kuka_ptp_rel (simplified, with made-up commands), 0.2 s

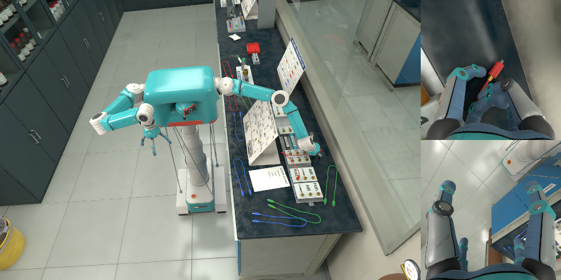R joints 90 43 -52 103 102 -110 -8, 401 -120 1186, 0 0 -100, 0 100 0, 126, tips 0 -73 123, 72 0 123, 0 72 123, -72 0 123. L joints 51 82 -102 58 -100 57 120, 285 809 862, -28 55 -79, -37 70 62, 0, tips 0 -15 98, 19 0 123, 0 16 74, -20 0 123. Torso joints 511. Base. Camera 1345 229 2226, -67 -5 -74, 3 100 -8

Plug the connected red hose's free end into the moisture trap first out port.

L: SET_index({index_x 2.0, index_y 0.0, index_z 0.1})
L: SET_ring({ring_x -1.2, ring_y 0.0, ring_z 0.2})
